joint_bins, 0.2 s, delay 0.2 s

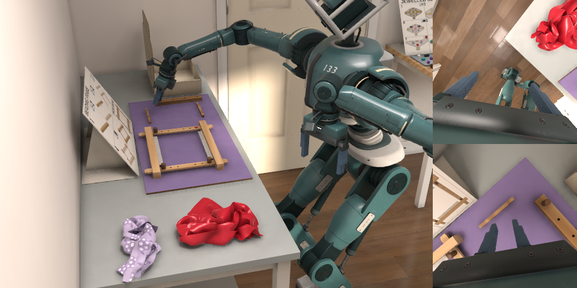R joints 94 71 -106 74 -100 61 -137, 528 -568 82, 31 -21 -93, -57 -82 0, 32. L joints 131 84 -105 129 -70 107 -112, 298 337 247, -1 0 -100, 35 -94 0, 110. Torso joints 316. Base. Camera 951 1355 971, -29 -82 -49, -94 34 -2

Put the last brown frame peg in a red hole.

120 128 129 107 135 122 118 74 128 128 128 128 128 128 128 255 128 128 128 128
